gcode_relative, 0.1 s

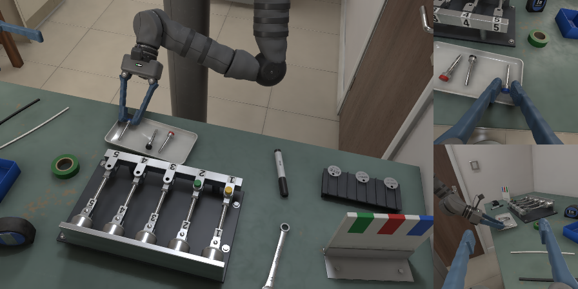R 451 -270 158, 16 98 -8, 99 -16 -2, 124. L 449 23 23, 76 4 -65, 6 -100 0, 18. Camera 1017 443 738, -61 -19 -77, -34 94 4

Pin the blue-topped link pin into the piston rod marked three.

T2 G91 G1 X0.7 Y-0.4 Z-0.3 A0.0 B0.0 C0.0 S7.1
